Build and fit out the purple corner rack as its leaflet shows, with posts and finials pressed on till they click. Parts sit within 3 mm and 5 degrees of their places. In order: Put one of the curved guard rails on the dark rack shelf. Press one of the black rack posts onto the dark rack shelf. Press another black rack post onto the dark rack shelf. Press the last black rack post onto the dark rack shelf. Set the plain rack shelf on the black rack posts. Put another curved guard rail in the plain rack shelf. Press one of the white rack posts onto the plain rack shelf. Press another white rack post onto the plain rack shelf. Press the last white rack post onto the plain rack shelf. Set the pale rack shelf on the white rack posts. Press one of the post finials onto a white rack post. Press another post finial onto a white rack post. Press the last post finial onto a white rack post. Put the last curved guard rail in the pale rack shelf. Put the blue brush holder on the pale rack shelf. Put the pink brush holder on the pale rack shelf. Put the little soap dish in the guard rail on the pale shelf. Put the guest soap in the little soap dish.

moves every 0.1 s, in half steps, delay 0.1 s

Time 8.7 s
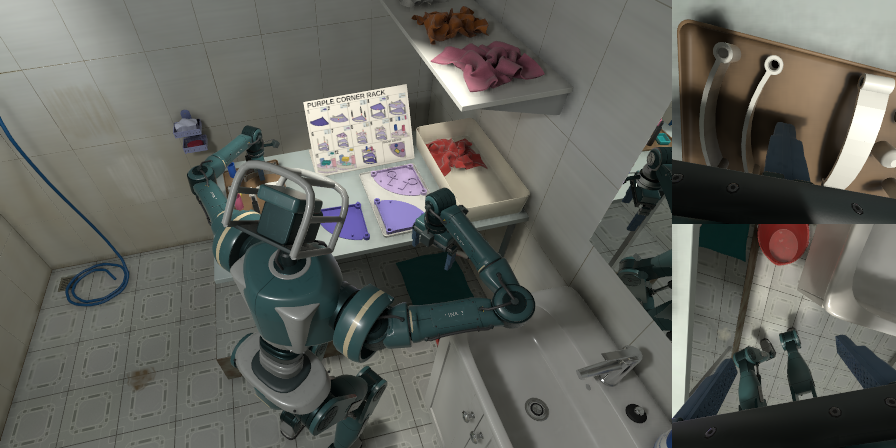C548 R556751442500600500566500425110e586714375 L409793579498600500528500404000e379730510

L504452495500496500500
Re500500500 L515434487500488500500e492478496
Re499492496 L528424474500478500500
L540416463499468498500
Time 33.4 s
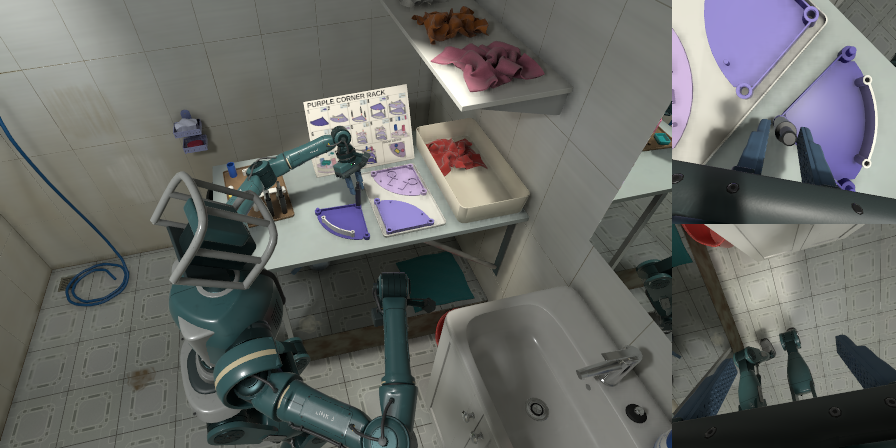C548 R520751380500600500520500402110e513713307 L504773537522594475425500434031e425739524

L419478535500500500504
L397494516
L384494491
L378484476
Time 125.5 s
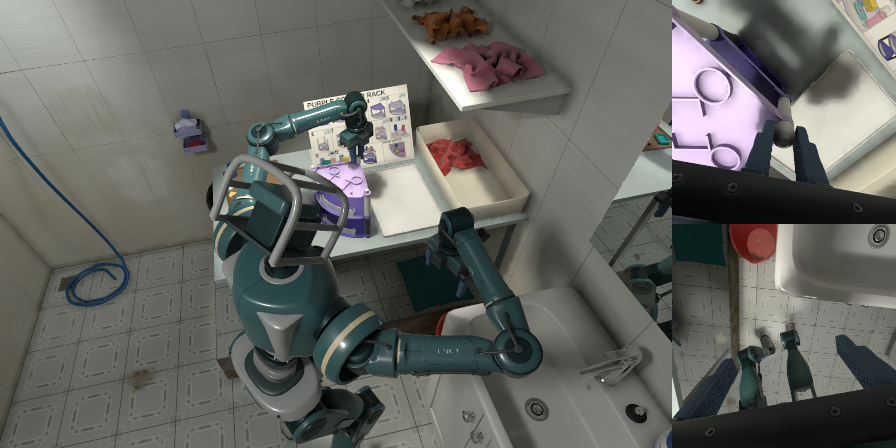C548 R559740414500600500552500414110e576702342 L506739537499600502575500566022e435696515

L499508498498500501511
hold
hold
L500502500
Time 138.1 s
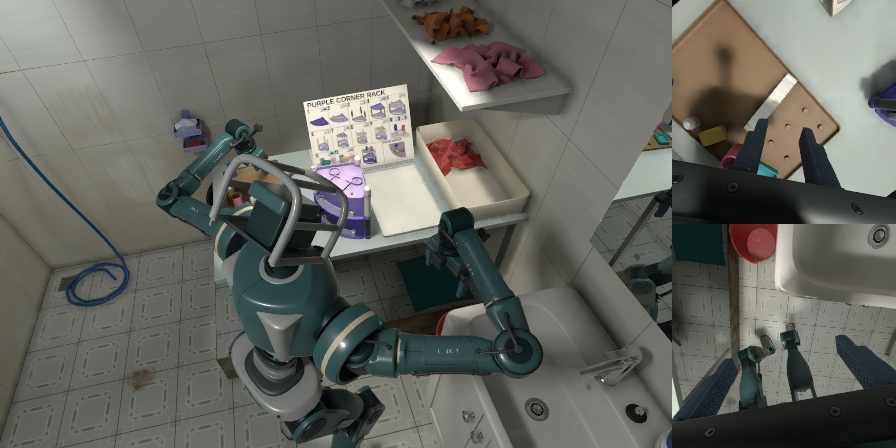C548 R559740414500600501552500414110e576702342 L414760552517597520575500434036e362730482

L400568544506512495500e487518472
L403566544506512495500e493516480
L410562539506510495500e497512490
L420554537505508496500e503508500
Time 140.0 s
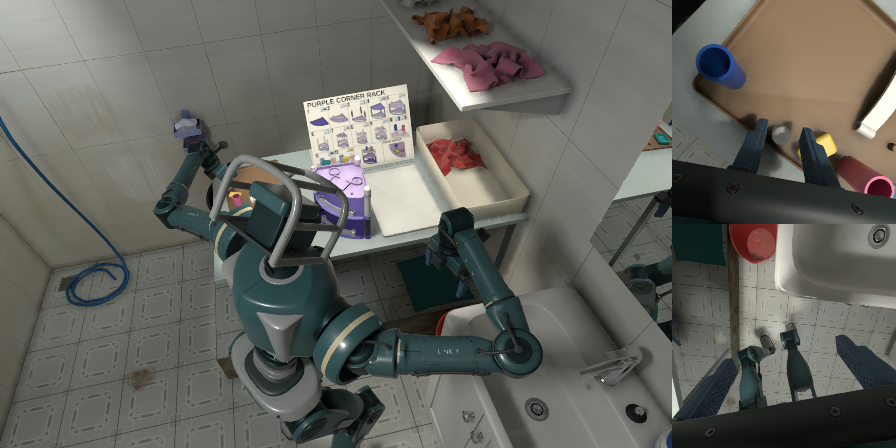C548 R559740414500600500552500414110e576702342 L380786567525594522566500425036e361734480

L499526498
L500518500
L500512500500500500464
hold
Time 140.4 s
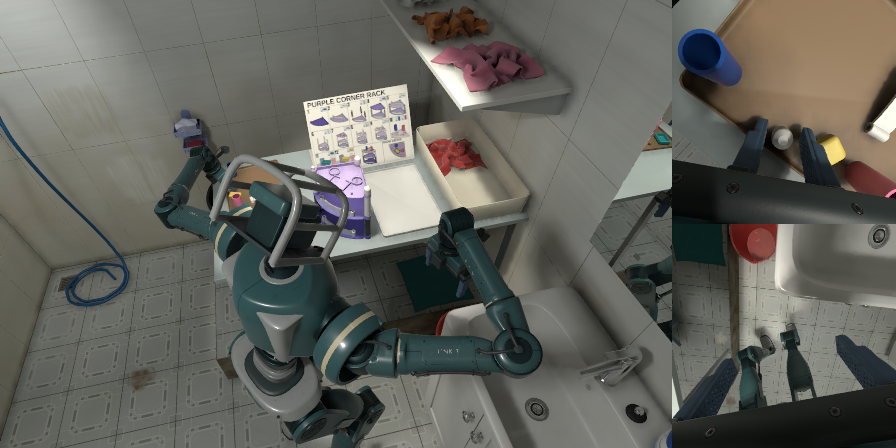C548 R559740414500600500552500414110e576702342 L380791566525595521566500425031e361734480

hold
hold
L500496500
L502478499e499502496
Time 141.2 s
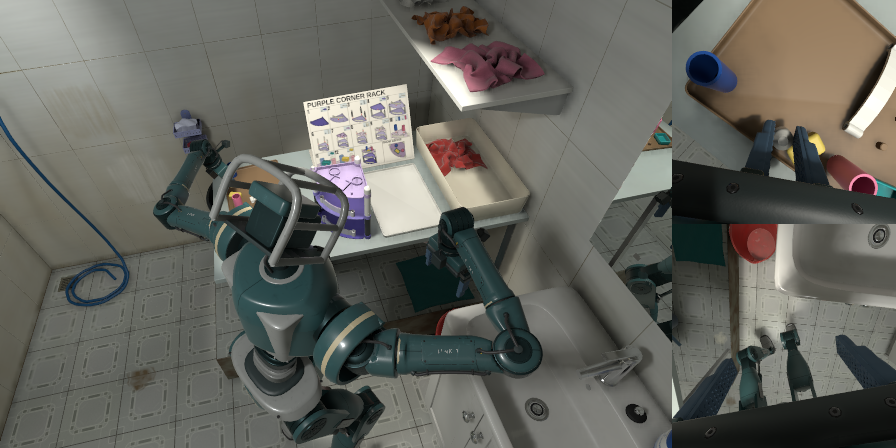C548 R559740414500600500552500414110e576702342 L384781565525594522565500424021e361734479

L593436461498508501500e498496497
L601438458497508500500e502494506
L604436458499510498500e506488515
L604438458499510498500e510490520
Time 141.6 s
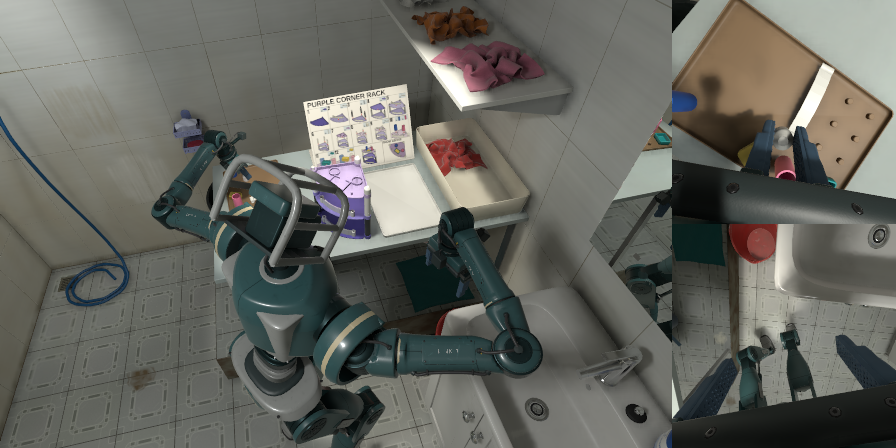C548 R559740414500600500552500414110e576702342 L407765555526594520560501420021e360732479

L604436458499510498500e514484529
L602438457499510498500e519480536
L602438457499510498500e526478543
L604436458500510500500
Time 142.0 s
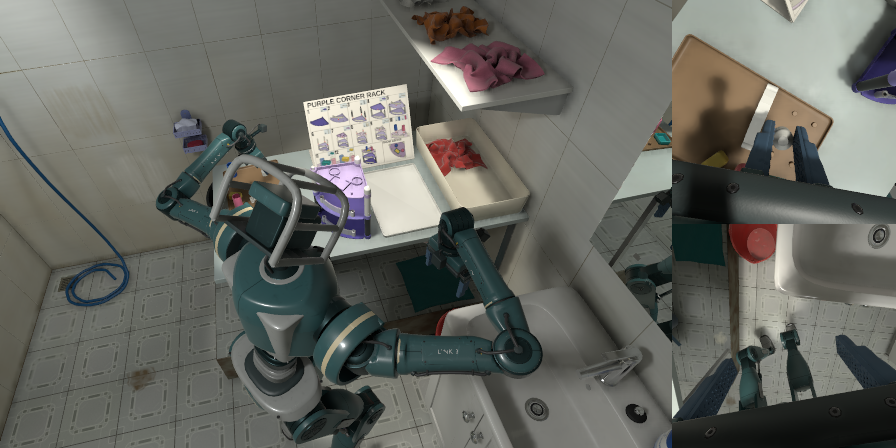C548 R559740414500600500552500414110e576702343 L429752546528594518554500416021e364728487

L601438458500508500500
L601438458499508498500
L601438458499510498500
L595444460500510500500
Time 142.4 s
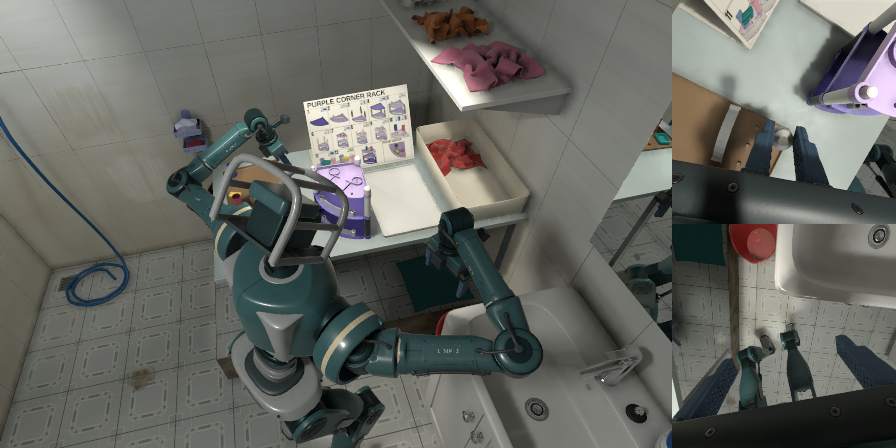C548 R559740414500600500552500414110e576702342 L450738537529594517549500413021e374719498

L585454464500508500500
L569470472499506498500
L547488480500504497500
L526496488
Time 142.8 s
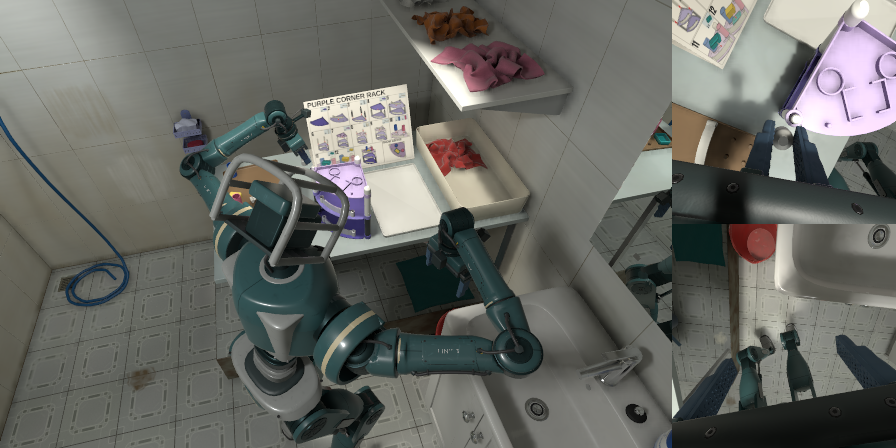C548 R559740414500600500552500414110e576702342 L464732532530594515545500411021e382713504

L514498495
hold
hold
hold
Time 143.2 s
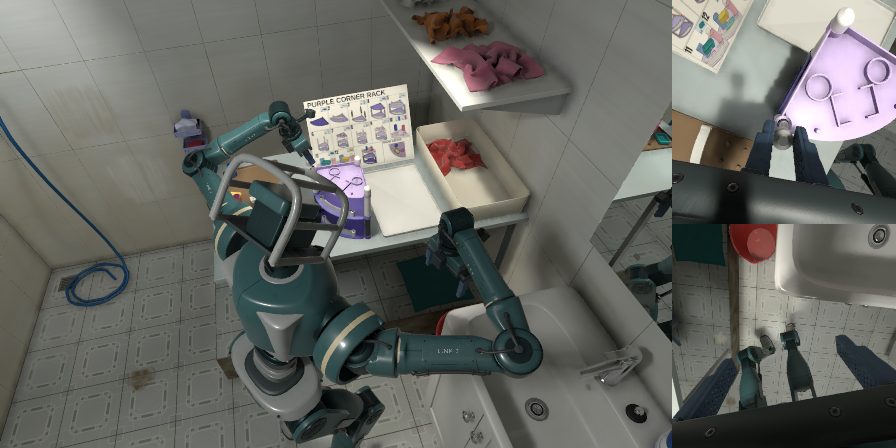C548 R559740414500600500552500414110e576702342 L467732530531594515545500411021e384711506

L510506503500500503500
L520510507
L516512505
L507510502
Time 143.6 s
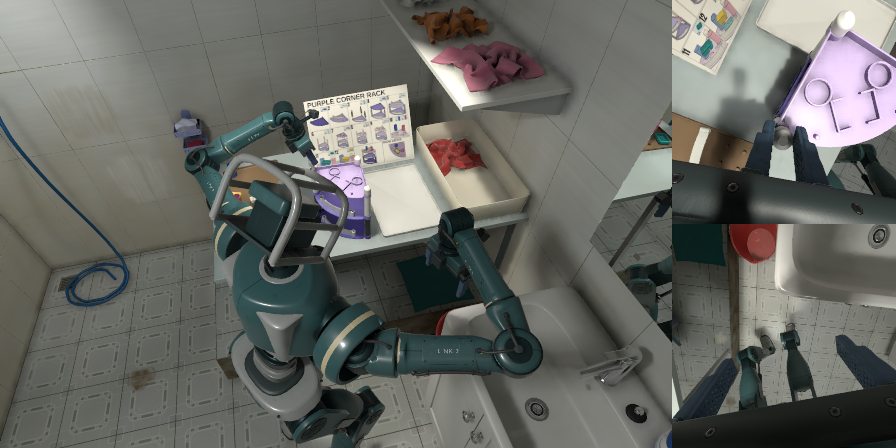C548 R559740414500600500552500414110e576702342 L470733531529594515545500410021e386711507

L500510500
L500510500
L500514500
L500520500
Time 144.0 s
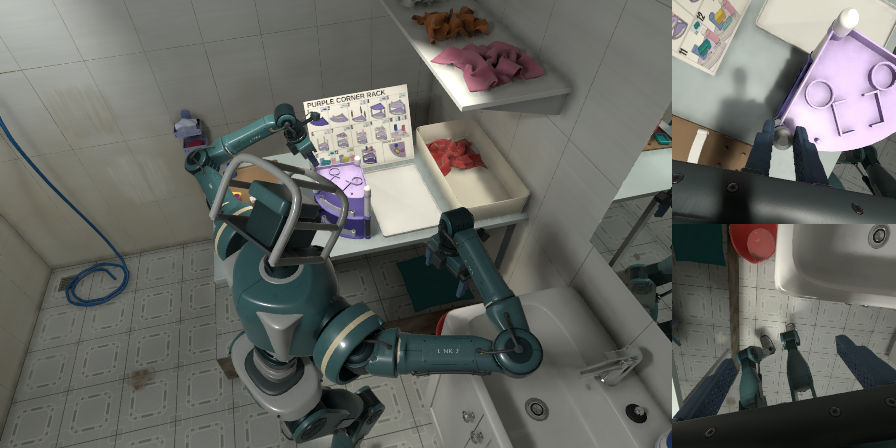C548 R559740414500600500552500414110e577702342 L470735531530594516545501411021e386711507

L500526500
L501526502
L501524502
L501528504
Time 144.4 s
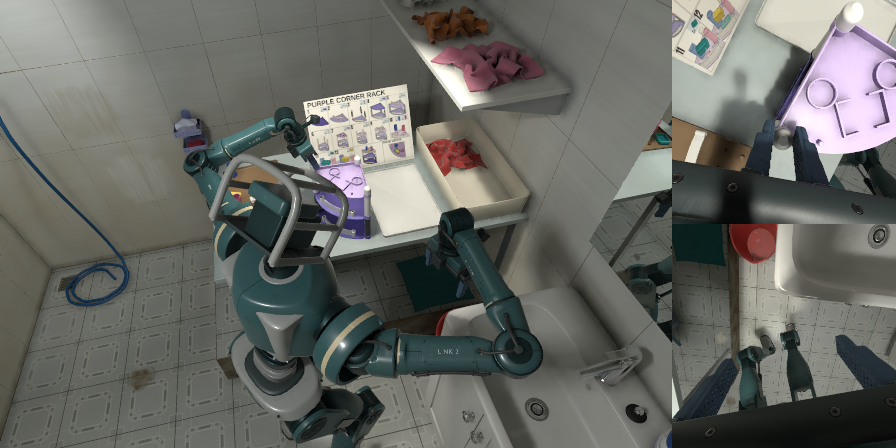C548 R559740413500600501552500414110e576702342 L470738531531594516545501411021e385712506

L501528504
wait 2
L500518503
L498508501498500504500
L498498501
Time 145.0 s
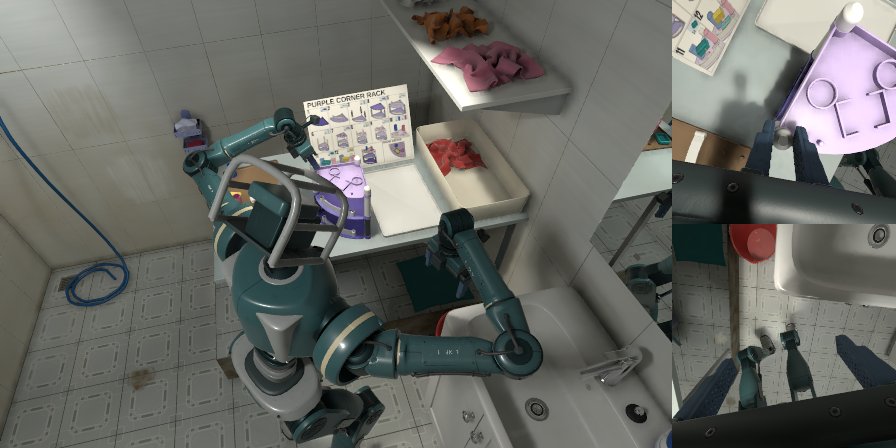C548 R559740414500600501552500414110e576702342 L470738531531594516545501410021e385712506

L500492500
L500490500
L500492500
hold
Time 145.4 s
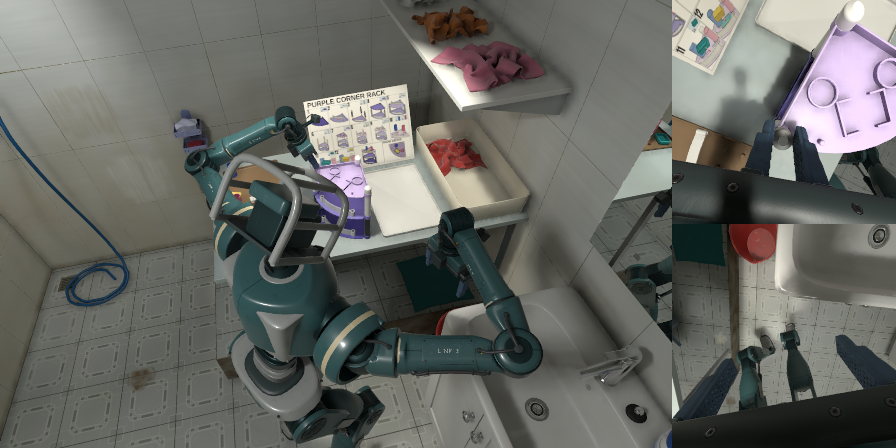C548 R559740414500600500552500414110e577702342 L470737531529594515545501411021e386711507

hold
L500504500
L500508500502500499512
L500508500
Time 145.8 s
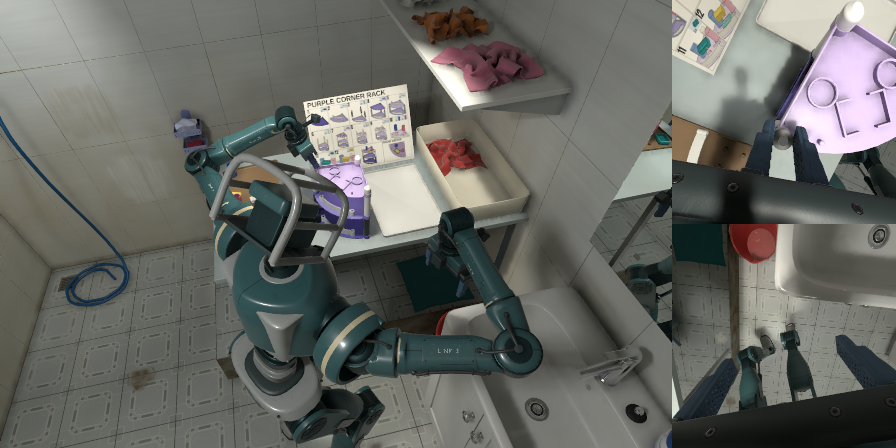C548 R559740414500600500552500414110e576702342 L470737531529594516545501411023e385712506

hold
hold
L499496498
L496468501498500501500
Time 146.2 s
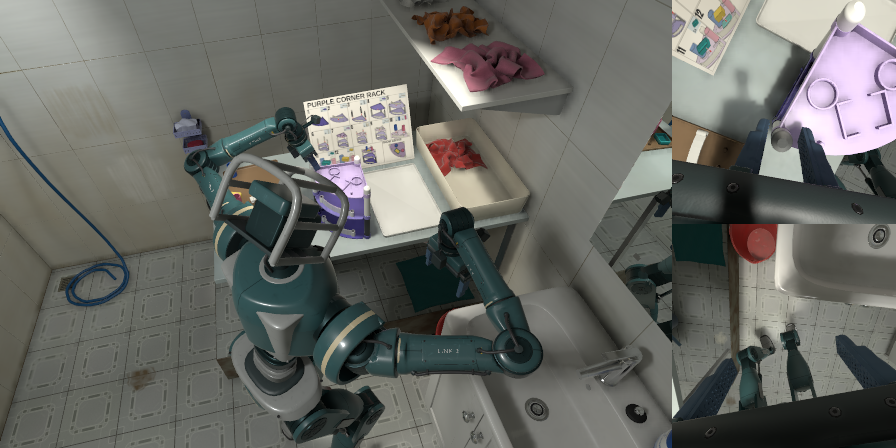C548 R559740414500600500552500414110e576702342 L470738531529594516545501411033e385712506

L486444505
L459460518495502506500
L429496532494504512505
L415538540492504513500
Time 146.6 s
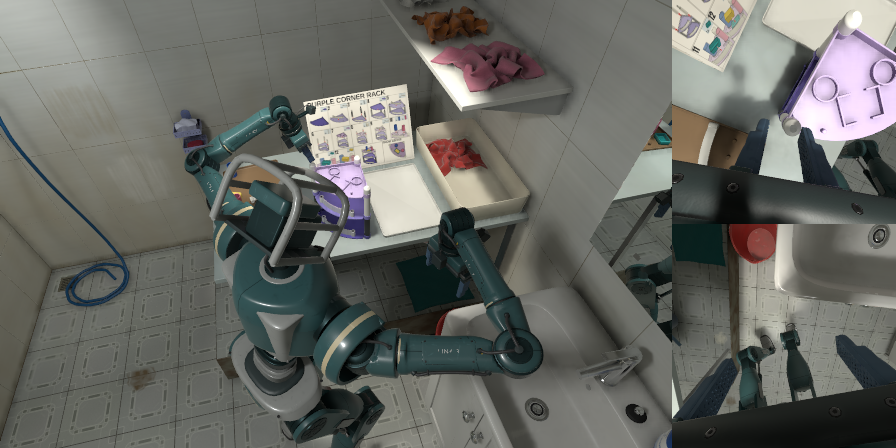C548 R559740414500600500552500414110e577702342 L461730535525596513544501410038e384711506

L412568540493502515500
L417588539493502515500
L425594536494502512500
L426600535494502512500e471528474
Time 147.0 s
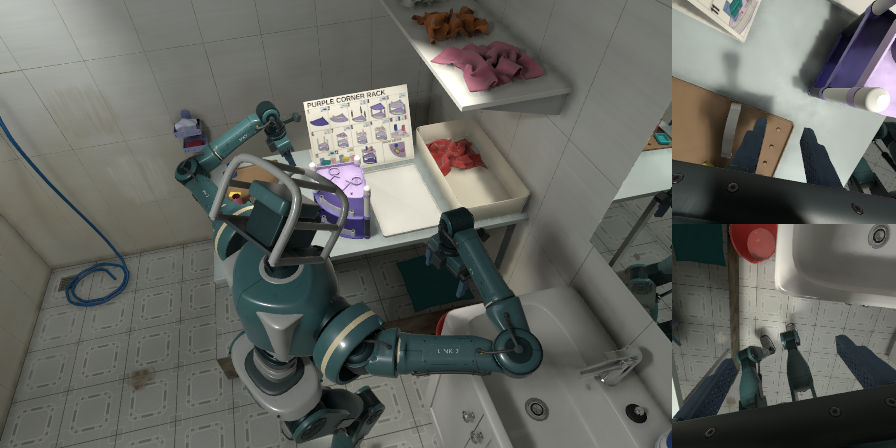C548 R559740414500600501552500414110e576702342 L444747543516598507542500409038e376717500

Re500506500 L425598533495502514500e476526478
L428594533495502514500e483516480
L429592535497502512500e487508485
L431590531496502511500e490506490
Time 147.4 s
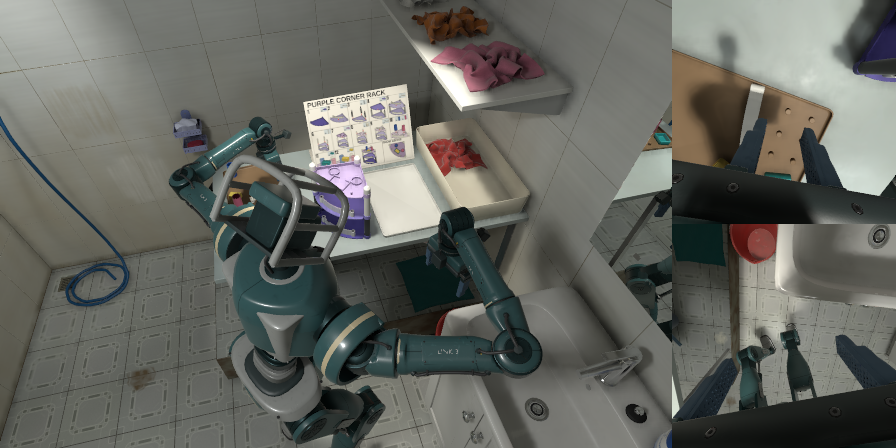C548 R559740414500600501552500414110e576702342 L428768551506600503540500408038e372721496

L439580528497502510500
L452562523499500508500
L465546516498500507500
L482524509
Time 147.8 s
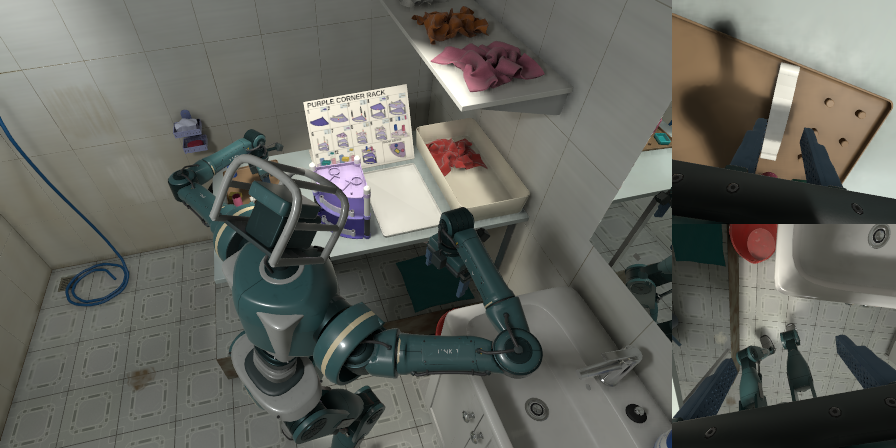C548 R559740414500600500552500414110e576703342 L417782555500600500539500408038e372721496

hold
hold
hold
hold
L503512500
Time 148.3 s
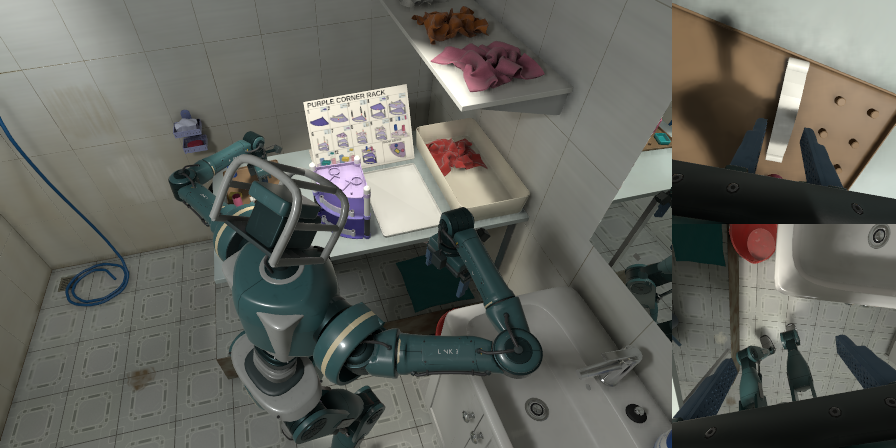C548 R559740414500600500552500414110e576703342 L416783556500600500539500408038e372721496

L503526500
L502530499
L500528500
L500520500
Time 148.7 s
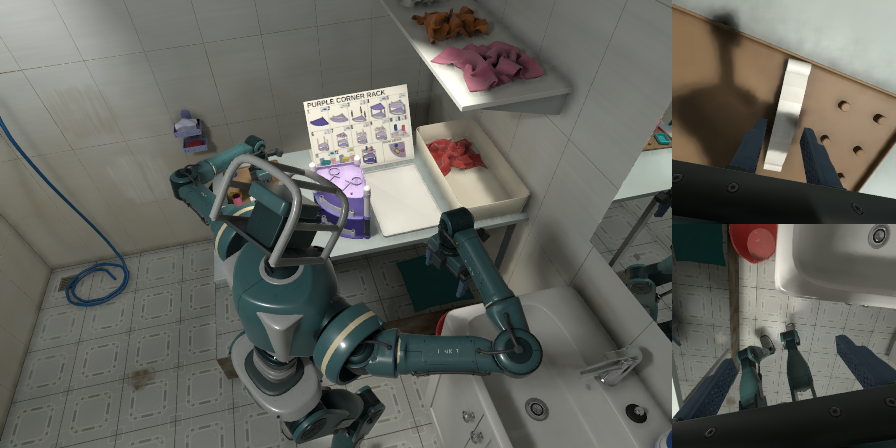C548 R559740414500600500552500414110e576703343 L417789556500600500539500408038e372721497

L500510500
L500504500
hold
hold
L500500500499500498462
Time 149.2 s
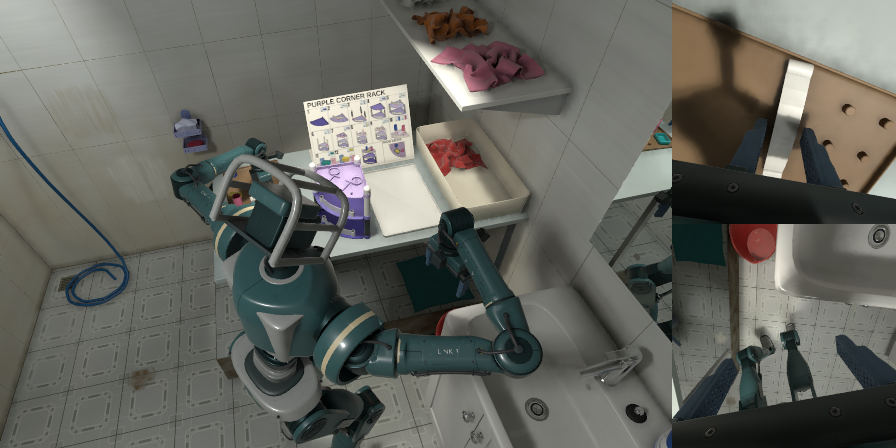C548 R559740414500600500552500414110e576703343 L417790556500600500539500408038e373721497

hold
L500500500500500500500
hold
L500496500
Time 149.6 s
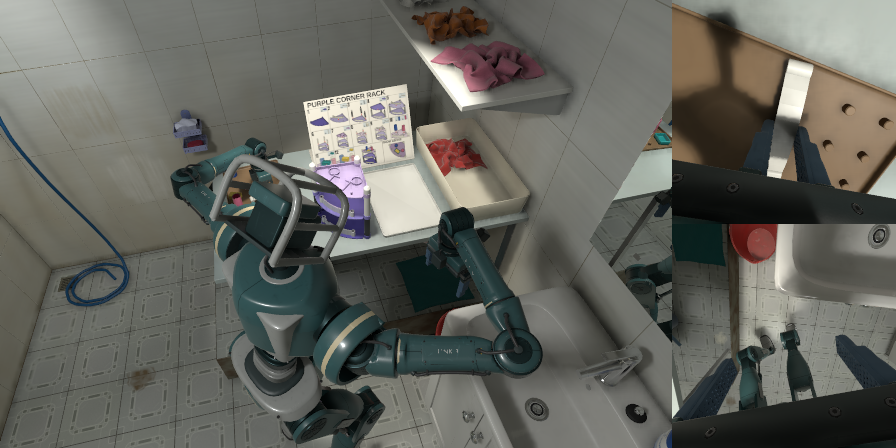C548 R559740414500600500552500414110e576703343 L417790556500600500539499408023e373721497

L500484500
L500466500
L500444500
L499430498
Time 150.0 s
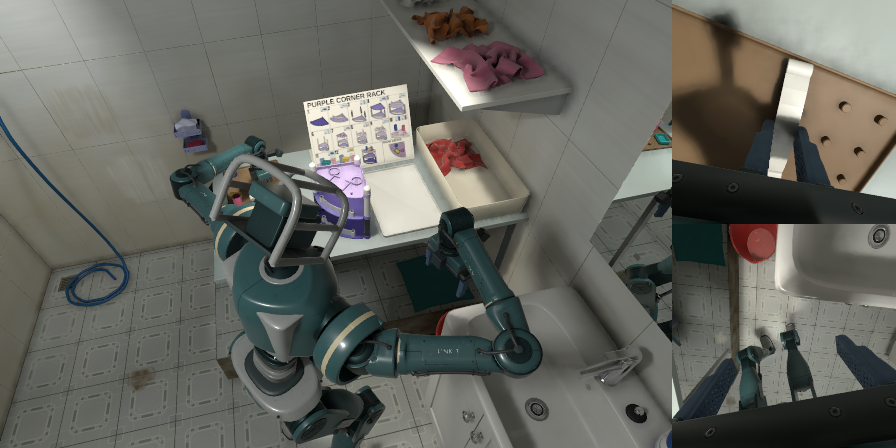C548 R559740414500600500552500414110e576703343 L417785556500600500539499408023e372721496

L500424500500502500500
L500426500
L500440500
L502456499
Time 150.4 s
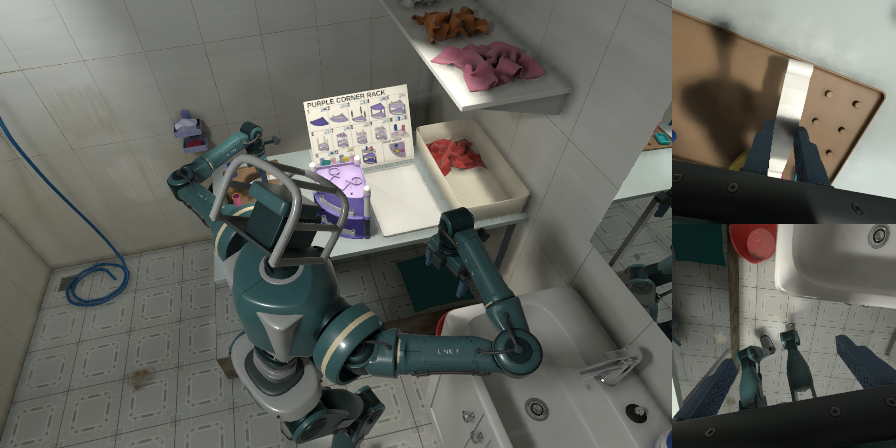C548 R559740414500600500552500414110e576703343 L417769556501600500539500408023e372720496

L502476499
L500492500
hold
hold
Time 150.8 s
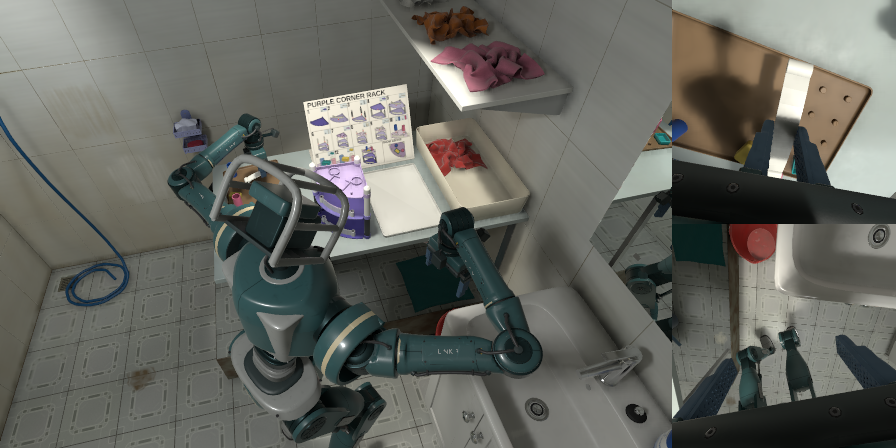C548 R559740414500600500552500414110e576703343 L417765556500600500539500408023e372720496

hold
B494500505
B482501514
B468501525
B456502535
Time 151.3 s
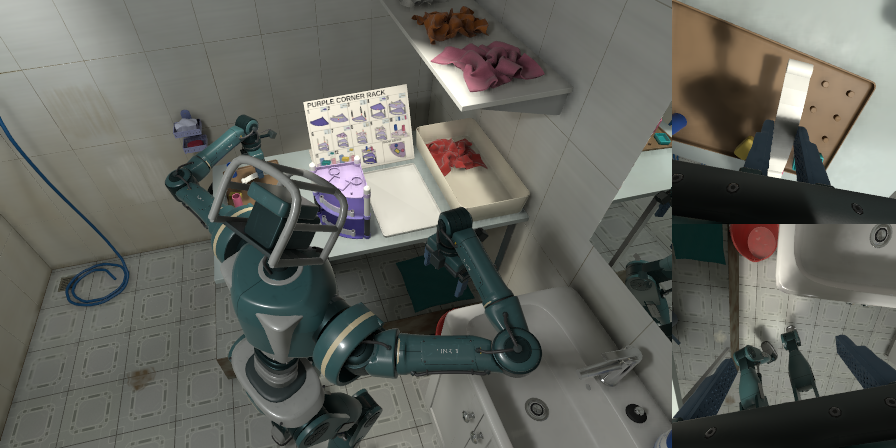C548 R555740414500600500554500416110e573703343 L409765552500600500541500409023e363720489

B447501542
B441501547
B437501550
B435501551
